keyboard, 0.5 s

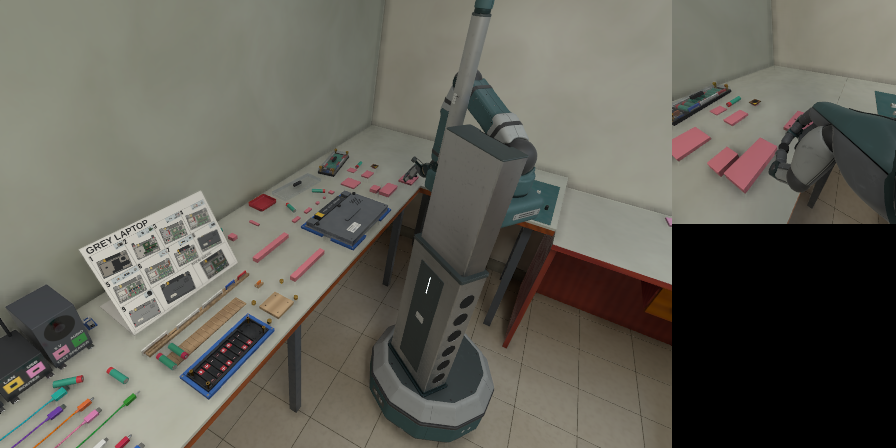R 366 842 1562, -60 77 22, 34 0 94, 3, tips 18 33 106, 18 59 108, 7 44 65. Base. Camera 1737, 3 58 81, 100 -5 0

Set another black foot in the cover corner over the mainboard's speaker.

> a67 f1 s94 q12 x3
